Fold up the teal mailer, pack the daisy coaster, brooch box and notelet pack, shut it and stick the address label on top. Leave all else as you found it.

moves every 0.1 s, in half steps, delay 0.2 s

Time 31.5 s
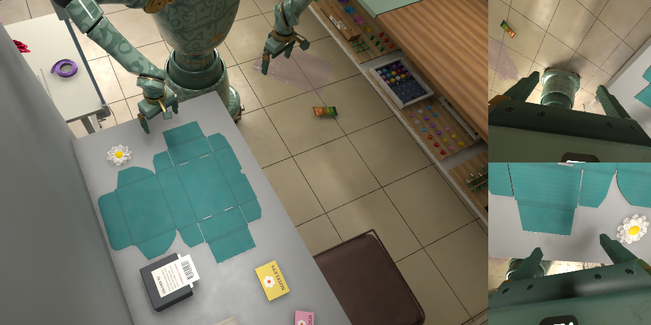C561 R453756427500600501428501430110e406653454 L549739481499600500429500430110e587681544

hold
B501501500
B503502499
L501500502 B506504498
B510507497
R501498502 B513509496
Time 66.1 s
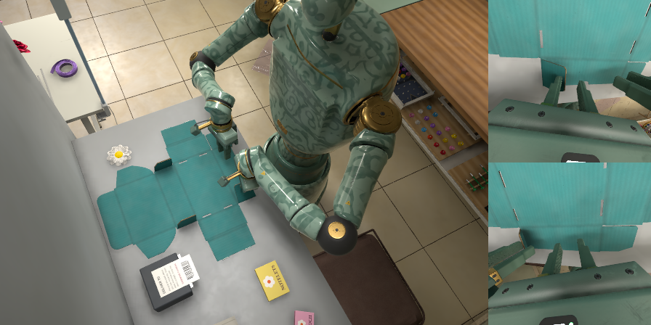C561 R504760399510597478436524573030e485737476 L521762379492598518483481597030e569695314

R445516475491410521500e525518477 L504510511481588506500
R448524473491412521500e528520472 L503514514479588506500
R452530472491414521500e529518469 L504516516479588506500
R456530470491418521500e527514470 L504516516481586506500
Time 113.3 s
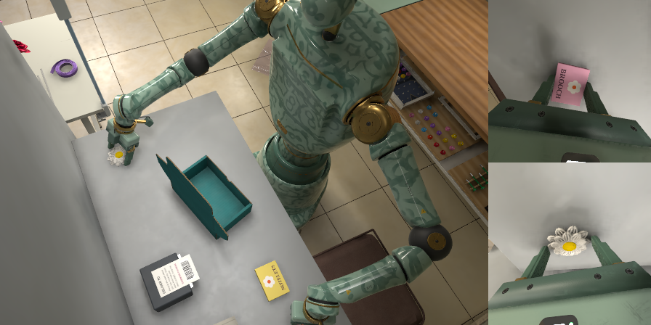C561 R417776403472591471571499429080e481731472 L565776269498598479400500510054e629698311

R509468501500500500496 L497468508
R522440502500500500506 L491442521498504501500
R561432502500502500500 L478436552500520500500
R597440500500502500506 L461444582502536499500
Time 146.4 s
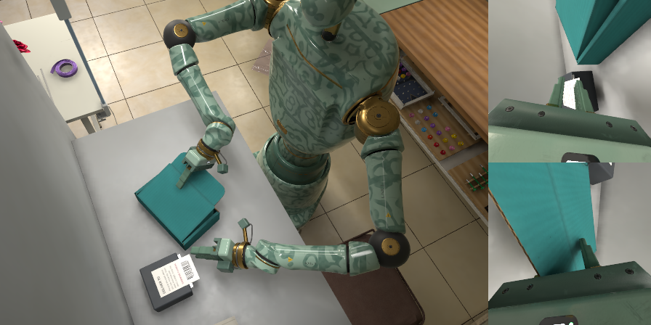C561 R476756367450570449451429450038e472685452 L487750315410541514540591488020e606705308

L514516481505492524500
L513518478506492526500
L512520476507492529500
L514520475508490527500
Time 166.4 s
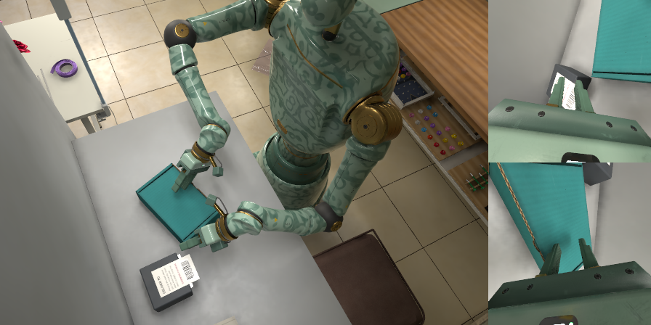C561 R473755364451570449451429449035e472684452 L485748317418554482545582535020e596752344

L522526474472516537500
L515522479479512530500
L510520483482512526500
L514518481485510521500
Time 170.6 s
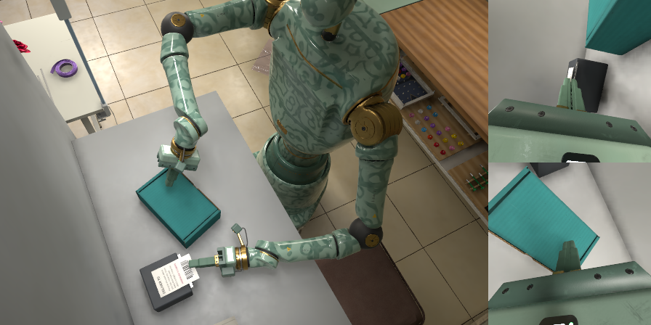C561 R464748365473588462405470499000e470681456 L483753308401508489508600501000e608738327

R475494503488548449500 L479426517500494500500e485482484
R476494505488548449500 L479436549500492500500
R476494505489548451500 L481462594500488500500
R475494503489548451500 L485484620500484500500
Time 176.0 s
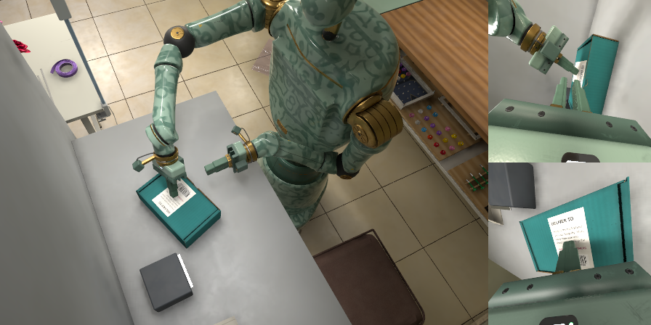C561 R470758360511588453435542563000e470693457 L492749377410509457508600504012e611762393

R537508539e485486534
R521522522e494500517
R506522504e501510502
R500512500e502506499
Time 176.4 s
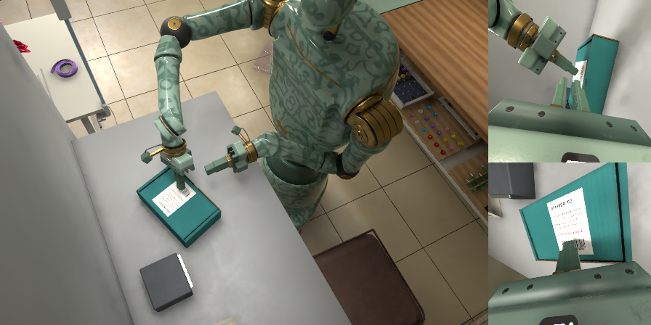C561 R476757367511587453435542563000e468690463 L492749377410509457508600504012e611762393

hold
hold
R500490500
R500458500
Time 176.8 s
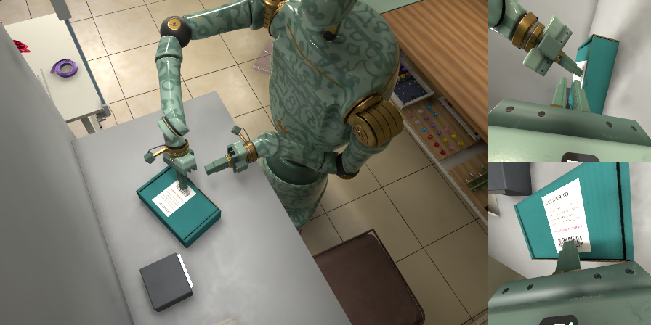C561 R476759367511587453435543563000e468691463 L492748377410509457508600504012e611762393

R500442500
R501464502
hold
hold
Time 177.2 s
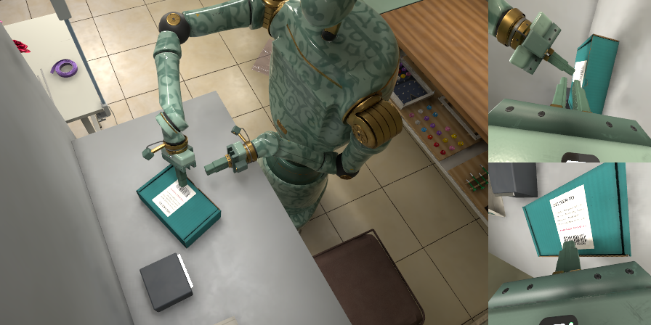C561 R476751367511588453435542563000e467686464 L492748377410509457508600504012e611762393

hold
Le496504478
Le488506438
Le479504409
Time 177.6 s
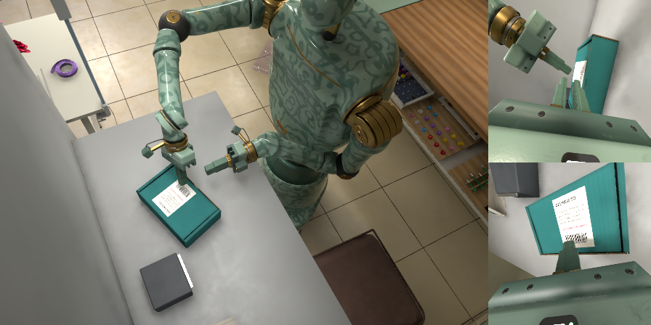C561 R476751367511588453435542563000e467686464 L492749377410509457508600504012e611762391

Le472498401
L502500499e467492406
Le462486410
Le456480416
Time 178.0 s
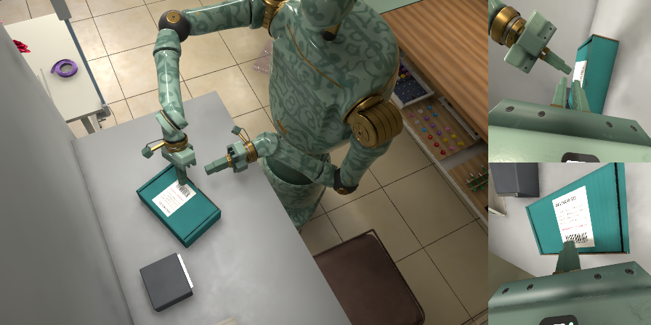C561 R476751367511588453435542563000e467686464 L492748377410509457508600504012e605762371

R497490508500500500540 L499492496507498495540e457482440
R485472532500500500540 L497476493520498481540e463494489
R472452559500500500540 L494460496532498468540e459506538
R463438575500500500529 L496450500538500461517e443510574
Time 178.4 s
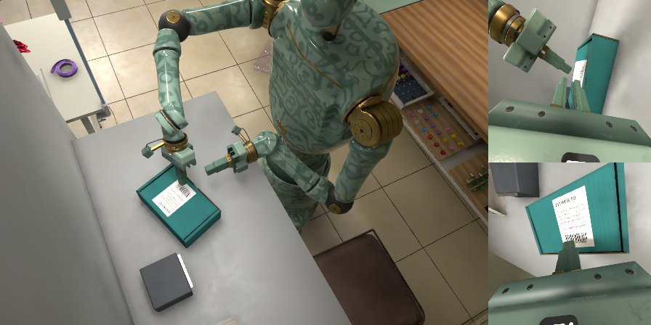C561 R476749368511588453435542563028e466685467 L492747377411514456511599508039e597759360

R462436577 L495450498541500458500e424506601
R468446566 L494456496540500460500e406492606
R478460547 L497464499531502470500e414480581
R489480522 L500480500515502483500e452486541
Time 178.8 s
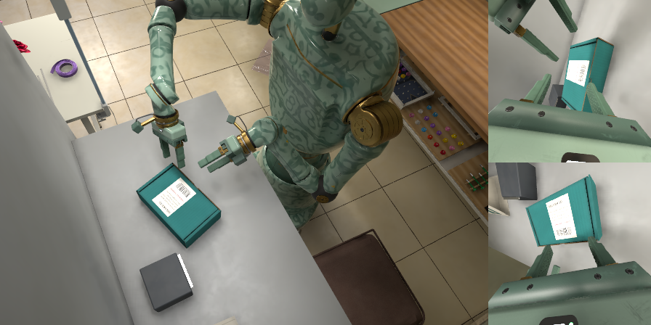C561 R468737384511587453435542564069e464678483 L491737376420550466538586535069e581759379

hold
R502500499500500500500 L502500499500498500500
hold
hold
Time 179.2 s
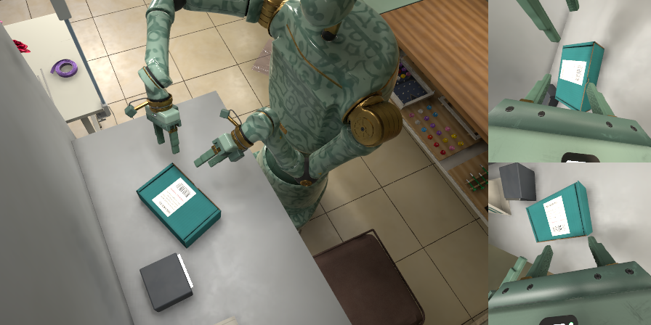C561 R466733388511588453435542563069e464677486 L490733375426561473547577543069e575758384

hold
hold
L502500499
L502500499
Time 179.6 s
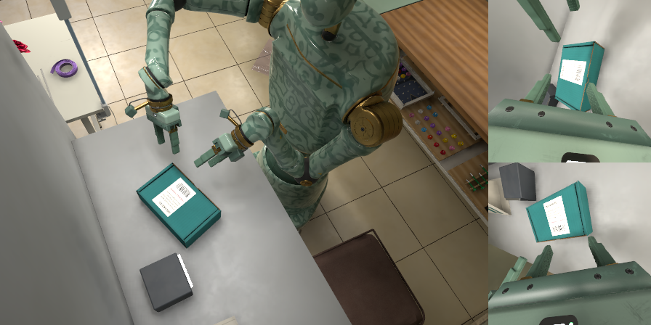C561 R465733388511588453435542563069e464677486 L490733376426561472547577543069e575758384

hold
hold
hold
hold
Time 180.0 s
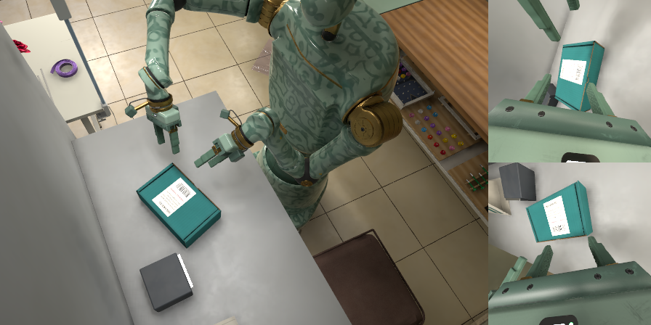C561 R465733388511588453435542563069e464677486 L491734375426561472547577543069e575758384

hold
hold
hold
hold
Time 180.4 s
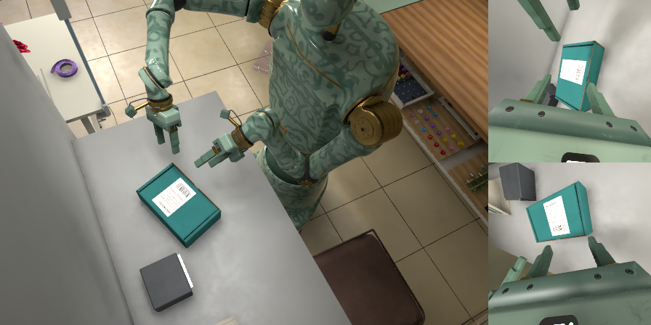C561 R465733388511588453435542563069e464677486 L491734375426561472547577543069e575758384

done
